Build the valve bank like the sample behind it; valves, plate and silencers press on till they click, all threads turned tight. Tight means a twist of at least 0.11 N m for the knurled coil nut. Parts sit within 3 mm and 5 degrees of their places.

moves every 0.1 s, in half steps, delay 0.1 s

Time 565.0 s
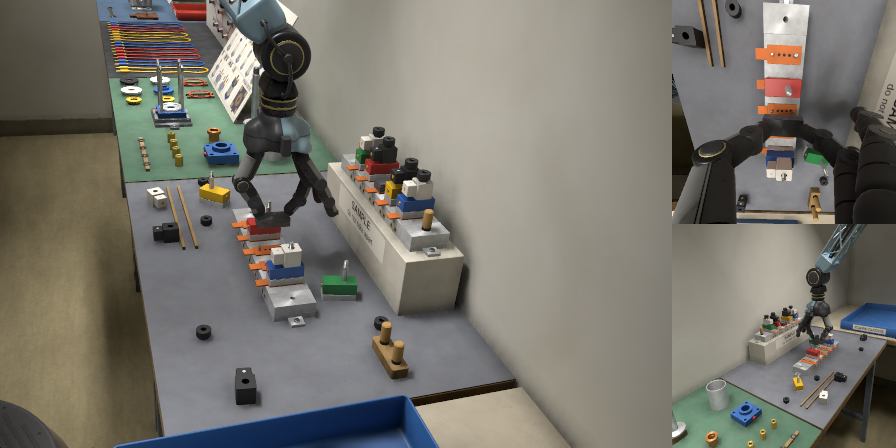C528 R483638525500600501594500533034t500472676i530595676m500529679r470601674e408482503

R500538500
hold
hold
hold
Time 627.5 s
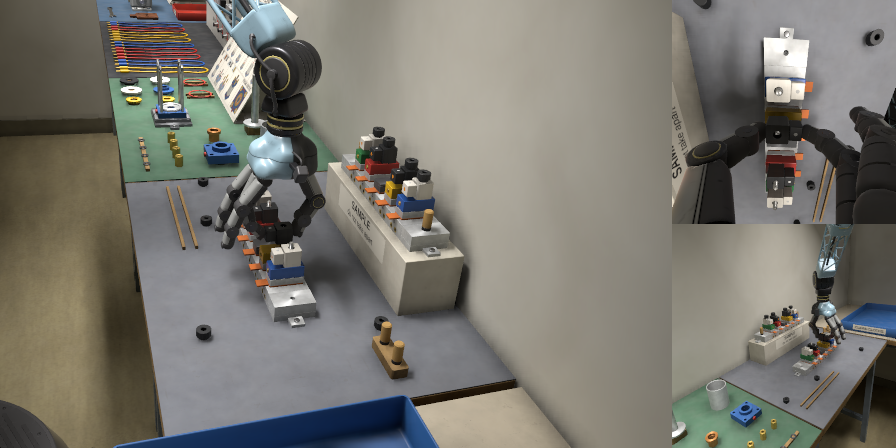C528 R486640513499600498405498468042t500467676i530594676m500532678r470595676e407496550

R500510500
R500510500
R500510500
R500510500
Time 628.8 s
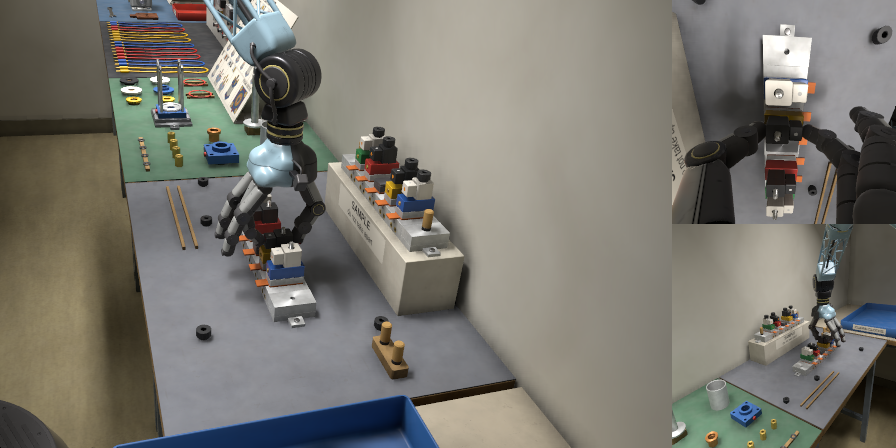C528 R486644513499600498405499468046t500465676i530594676m500534678r470595676e409497550

Rt500496500m500503500
Rt500493500i500513494m500506500r500512494
Rt500494500i500520489m500505500r500517491
Rt500497500i500522486m500502500r500517490
Ri500515490r500516489
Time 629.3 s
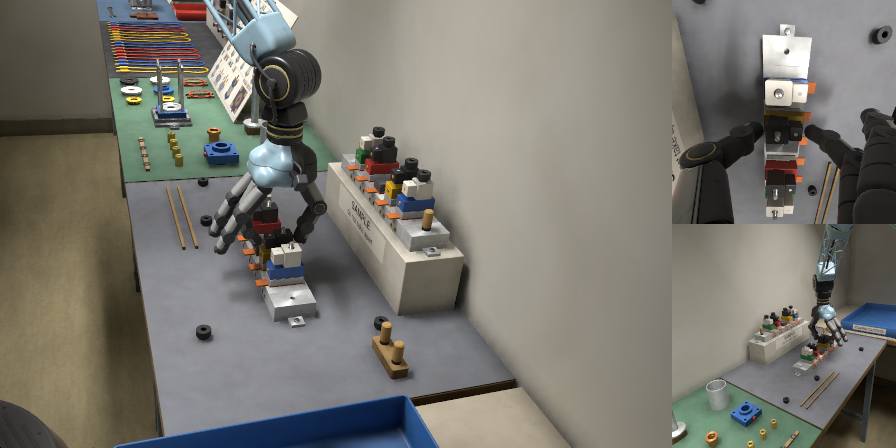C528 R486644513499600498405498468057t500459676i530609669m500539678r470608669e409497550

Ri500511492r500513490
Ri500506495r500509493
Ri500503497r500505496
Ri500503497
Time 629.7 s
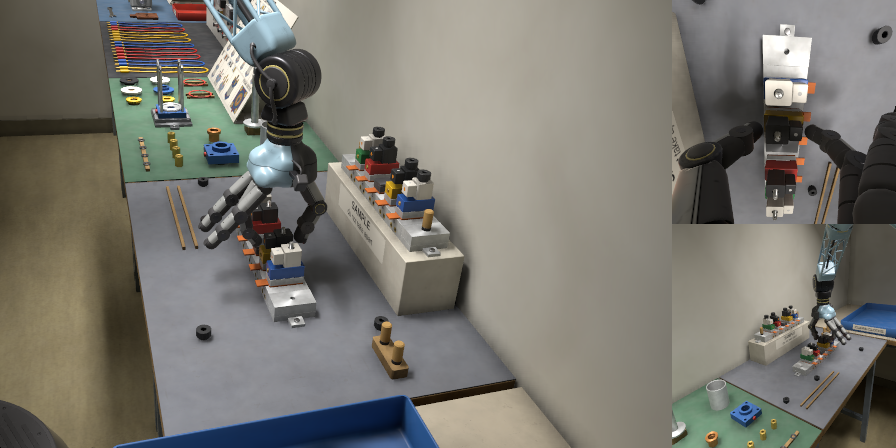C528 R486644513499600498405498468057t500459676i530622660m500539678r470623658e409497550

R500496500
R500484500
R505470495i500505496
R519460478500498500500
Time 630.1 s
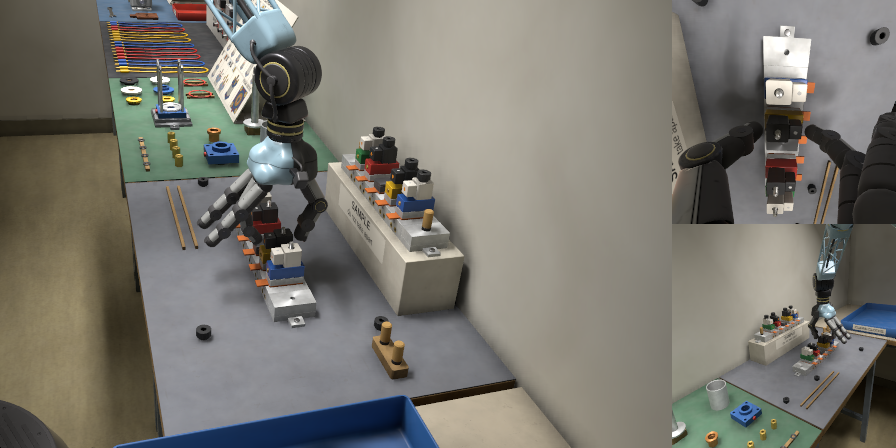C528 R486642513499600498405499468057t500459676i530622660m500539678r470624657e408497550

R535458458500494502500i500502498
R554464436500492504500
R566472422500490504500
R575482413500488502500
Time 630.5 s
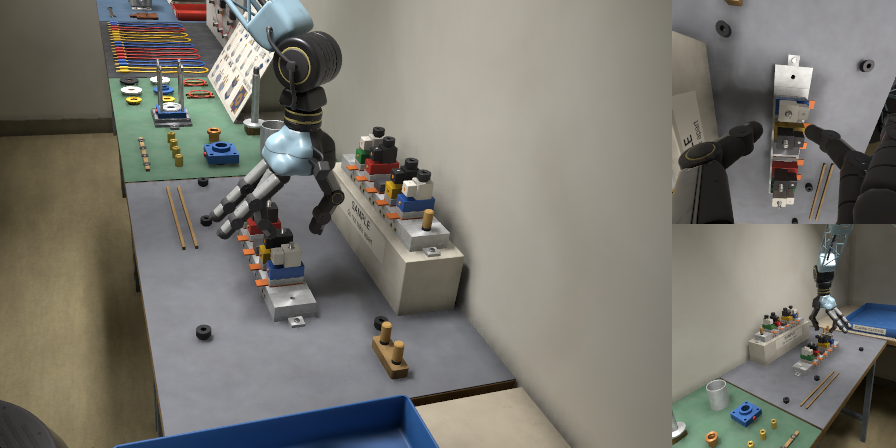C528 R495634503498600497407497464057t500459676i530625657m500539678r470624657e410496545

R578490409500488502500
R578496409500488502500
R578500409500488502500
R578504409500488502500
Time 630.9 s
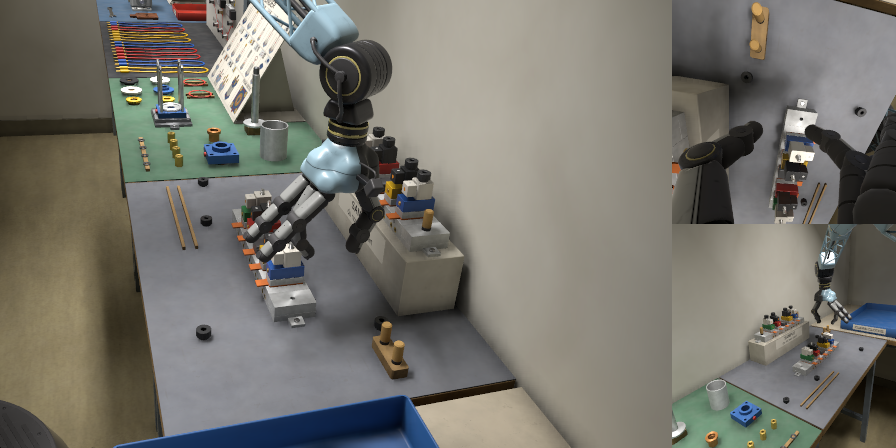C528 R511632485495600497410494456057t500459676i530625657m500539678r470624657e422505533

R578508409500488502500
R576516411500488502500
R571520416500490500500
R561524427500492500500
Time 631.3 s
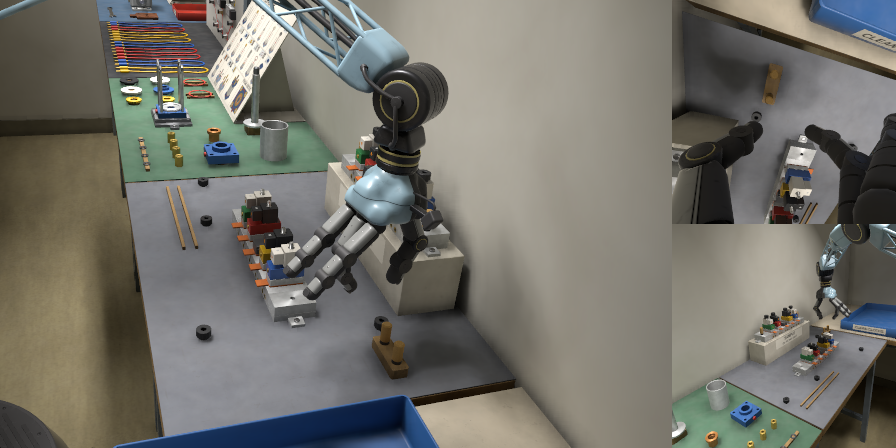C528 R527634466493600496415491448057t500459676i530625657m500539678r470624657e435518518

R549526444500492500500
R533528464
R517524480
R505512493
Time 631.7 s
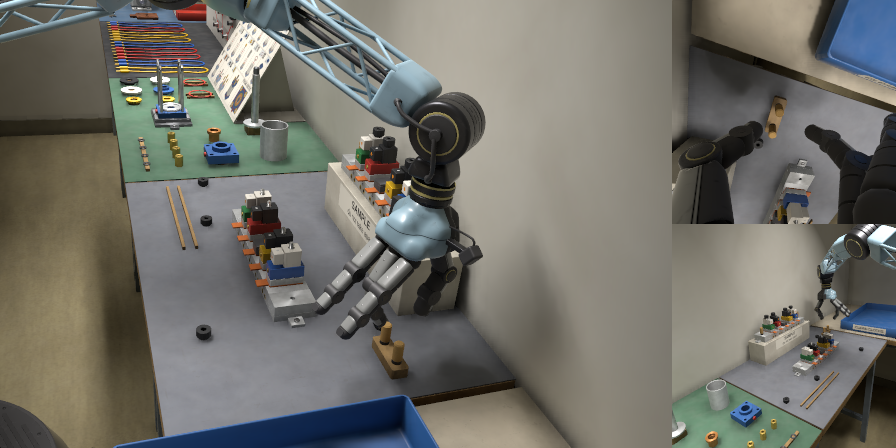C528 R536639455492600496417491445057t500459676i530625657m500539678r470624657e442532505

hold
hold
R500500502
hold
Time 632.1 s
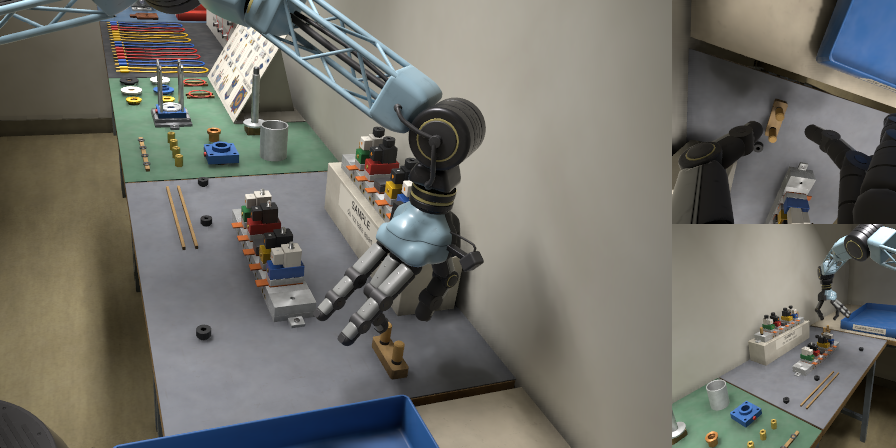C528 R536640455493600496417491445057t500459676i530625657m500539678r470624657e443534504

hold
R502512500t500504500m500496500
R504528502t500507500m500492500
R504544502498498500500t500510500m500490500
R502552502t500501500m500498500
